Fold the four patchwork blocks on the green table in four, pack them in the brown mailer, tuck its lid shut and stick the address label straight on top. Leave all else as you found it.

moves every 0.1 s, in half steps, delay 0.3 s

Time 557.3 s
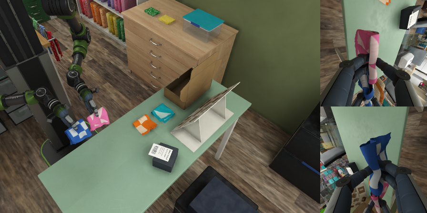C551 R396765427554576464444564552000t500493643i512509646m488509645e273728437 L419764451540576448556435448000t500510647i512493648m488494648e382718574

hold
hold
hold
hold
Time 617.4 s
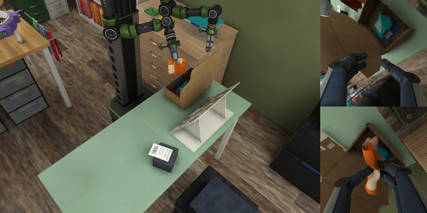C551 R535740540525596488492514599000t500492643i512509645m488507645e436705569 L590740575490573433506568573028t500523645i512478647m488478647e521704641

R552518513519522499500 L533498507488472521500m500499500
R552518513519522499500 L530498503488472521500m500498500
R551518515519524499500 L528498499488472521500m500499500
R551518515519524499500 L525498496490472522500t500501500i500499500m500499500
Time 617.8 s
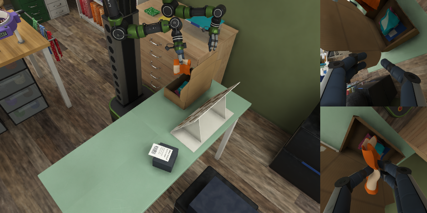C551 R545743542524597495505503600000t500492643i512509645m488507645e447703568 L596740577492568427487572568031t500524645i512477647m488477647e525703640

R550520517519524499500 L523498492492472523500
R551522519519522499500 L522498489495472522500t500501500i500499500m500499500
R553522520517522498500 L519498486495472522500
R553524520517522498500 L518498485496472523500t500501500i500499500m500498500
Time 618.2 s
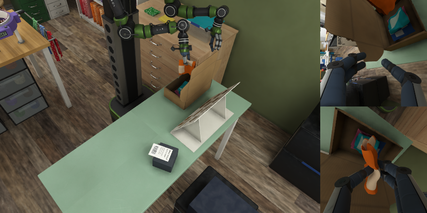C551 R553746545524597502518493598000t500492643i512509645m488507645e457701568 L601740577496562422468573560033t500526645i512475647m488475647e529703640

R552524522517522498500 L519496483496472523500m500499500
R550526521516522500500 L521496482498472524500t500501500i500499500m500499500
R545528518516522500500 L521496479498472524500t500501500
R540532515516522500500 L522498478498472524500t500501500i500499500m500499500
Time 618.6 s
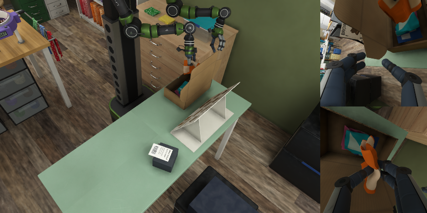C551 R562750548525596509530484594000t500492643i512509645m488507645e467698567 L605740575500560420450570552035t500527645i512475647m488474647e532702639

R530536512516522500500 L522496473498472524500
R523540508515522502500 L520496472498474524500t500501500i500499500m500499500
R516544504514520503500 L518496471497474521500
R512544502512518502500 L516496472498476520500
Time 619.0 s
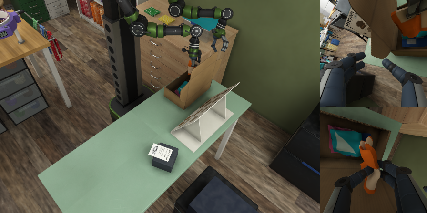C551 R570755551526595514541475588000t500492643i512509645m488507645e476694566 L609740572505559419434563542037t500528645i512474647m488474647e536701638

R506542501510516503500 L514498476497480517500
R502534501508514502500 L511496481498484515500
L505496487
R497510501
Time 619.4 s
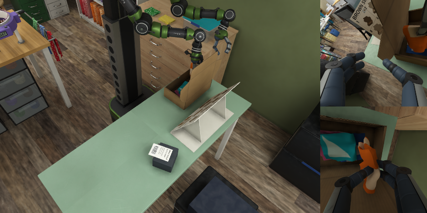C551 R574762553527594519551469580000t500492643i512509645m488507645e482690565 L613740568509559420421554531039t500529645i512473647m488473647e540699636

hold
hold
hold
hold
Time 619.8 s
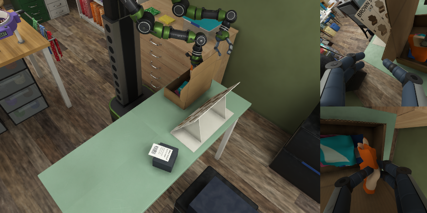C551 R575766553527594521556467576000t500492643i512509645m488507645e485688564 L615739565511559420416549525039t500529645i512473647m488473647e542699635

hold
R497498498
R495498497 L496498500
hold
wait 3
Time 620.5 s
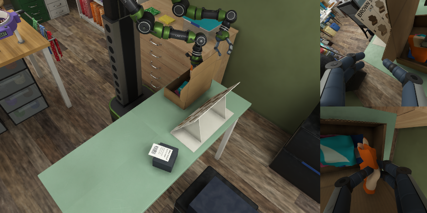C551 R575766553527594521556467576000t500492643i512509645m488507645e485688564 L615739565511559420416549524039t500529645i512473647m488473647e542699635

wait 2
R499506502503502502500
R501516503505506503500
R502526501509510505500
R500532500510512506500
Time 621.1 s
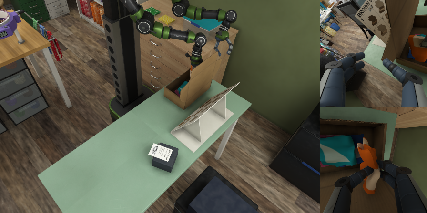C551 R574766552527594521556467576000t500492643i512509645m488507645e485688564 L615739565511559420416549524039t500529645i512473647m488473647e542699635

R498534499511512504500
R493532496510510503500
R484528487509506500500
R477524480 L496498500
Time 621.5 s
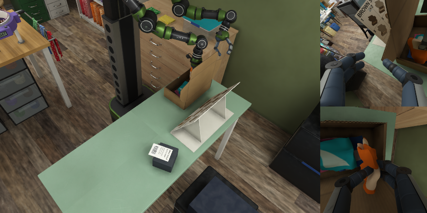C551 R575771553526594524561465572000t500492643i512509645m488507645e489685563 L615739565511559420416549524039t500529645i512473647m488473647e542699635

R471522474506500497500
R468522471
R470520472503500495500
R472522473502500497500
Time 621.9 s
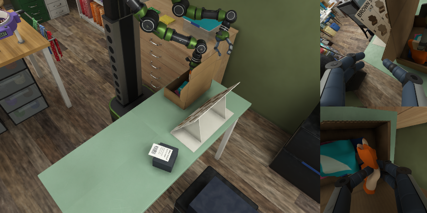C551 R573776551526593527563463568000t500492643i512509645m488507645e491683560 L615739565511559420416549524039t500529645i512473647m488473647e542699635

R472522473
R473522474502500497500
R472524475
R472524475504500497500
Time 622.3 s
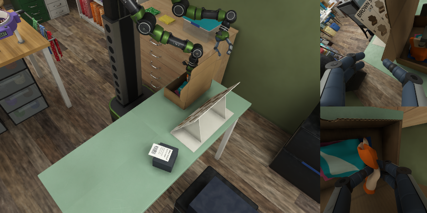C551 R569779546528592529562460567000t500492643i512509645m488507645e487686558 L614739565511559420416549525039t500529645i512473647m488473647e542699635

R472524475
R471524474
R472522473501500498500
R472522475
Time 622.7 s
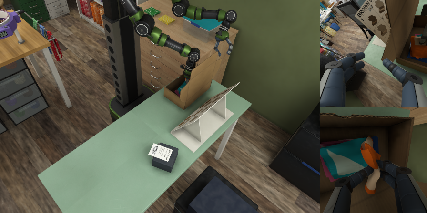C551 R565783542529591530562458567000t500492643i512509645m488507645e484688557 L615739565511559420416549524039t500529645i512473647m488473647e542699635

R474522476501502498500
R475520479
R478516481501500498500
R483510486501500498500
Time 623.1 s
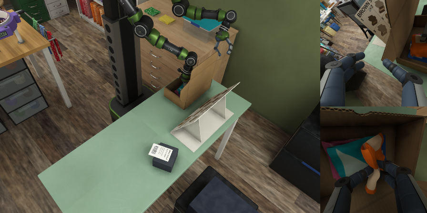C551 R561787538529590531562457566000t500492643i512509645m488507645e482688555 L615739565511559420416549524039t500529645i512473647m488473647e542699635

R488506489
hold
hold
R497498501
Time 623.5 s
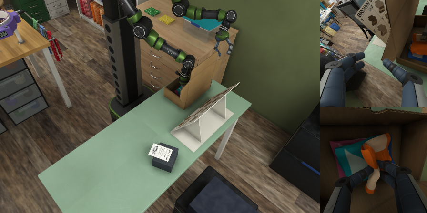C551 R559790535530590532562456566000t500492643i512509645m488507645e481689553 L615739565511559420416549524039t500529645i512473647m488473647e542699635

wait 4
R496498500497500501500t500504499i500496499m500497499
R495498497496500503500t500497501i500502500m500503500
R495498497495500504500t500493502i500505501m500507501
R495498497495500504500t500491502i500507501m500508501
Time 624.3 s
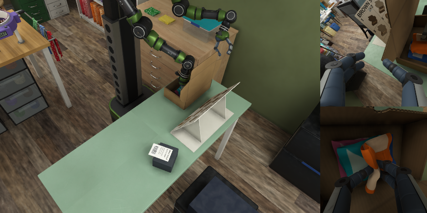C551 R558790535530590532562456566000t500492643i512509645m488507645e481689553 L615739565511559420416549524039t500529645i512473647m488473647e542699635

R493496496493500508500t500491502i500507501m500508501
R491496495491500509500i500506501
R489496491490500510500t500496500i500504500m500504500
R485498489487500511500t500497500i500503500m500503500
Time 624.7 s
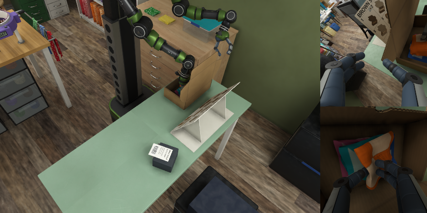C551 R558790534528591530562459566009t500487644i512512646m488513646e482689553 L615739565511559420416549524039t500529645i512473647m488473647e542699635

R477498480487500511500i500502500
R471496474487500511500
R468496471490500510500
R470492472491500509500
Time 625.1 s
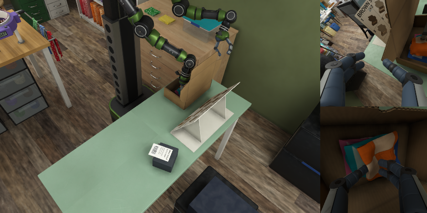C551 R557790533524594525564466568021t500480645i512518646m488518646e483688554 L615739565511559420416549524039t500529645i512473647m488473647e542699635

R477468480492500507500
R484442487492502507500
R487420495492506498500
R484412500494510490500
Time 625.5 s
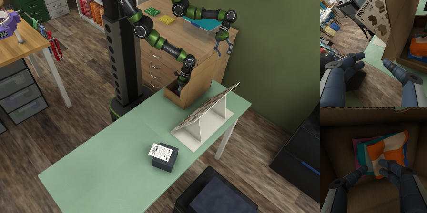C551 R553790529518597519566474570023t500479645i512519647m488519646e482689554 L615739565511559420416549524039t500529645i512473647m488473647e542699635

R478410506496514482500
R476412510497516480500
R479434509497512485500
hold
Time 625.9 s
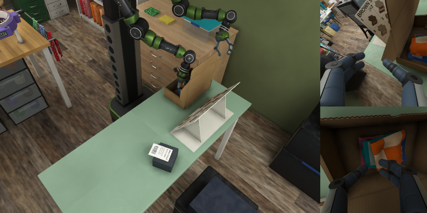C551 R551780527518597514568477570023t500479645i512519647m488519646e474694556 L615739565511559420416549525039t500529645i512473647m488473647e542699635

hold
R499496502501502498500
hold
hold
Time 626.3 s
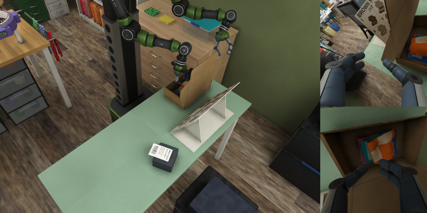C551 R548769528528596511570472566023t500479645i512519647m488519646e463699560 L614739565511559420416549524039t500529645i512473647m488473647e542699635

R496498500
R490494497501502498500t500499500i500501500m500501500
R483486490503508495500
R470476483506514490500i500501500
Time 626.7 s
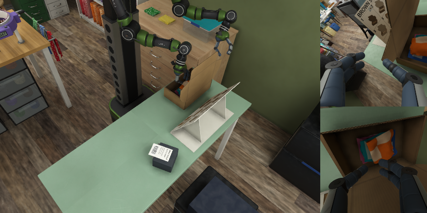C551 R548768528528595511571472565023t500479645i512519647m488519646e463699560 L615739565511559420416549525039t500529645i512473647m488473647e542699635

R458464477508522486500i500501500m500501500
R449458472510526483500t500499500i500501500m500501500
R447456468511530481500
R448456466512530479500t500499500i500501500m500501500
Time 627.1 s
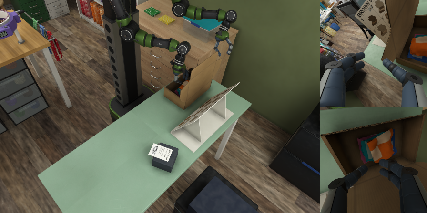C551 R546767527531595511572469562025t500478645i512520647m488520646e460700560 L615739565511559420416549524039t500529645i512473647m488473647e542699635

R452460466512530479500
R455462466513530480500t500499500i500501500m500501500
R460466464514530483500
R464468462516530484500t500499500i500501500m500501500
